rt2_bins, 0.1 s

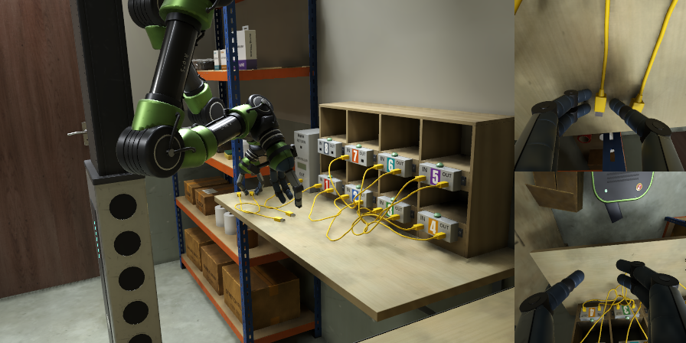R 285 -213 1060, 26 0 -96, 0 100 0, 46, tips 0 -31 145, 12 31 147, -12 32 146. L 477 492 879, 9 13 -99, -95 30 -5, 25, tips 0 21 145, 12 -20 146, -12 -20 146. Base. Camera -247 -1193 1402, 40 89 -23, 91 -42 -5

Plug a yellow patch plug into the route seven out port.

0 128 128 128 128 128 128 162 128 128 128 128 128 128 128 128 128 128 128 128 128 128 128 221 128 126 128 128 129 128 128 129 128 128 128 128
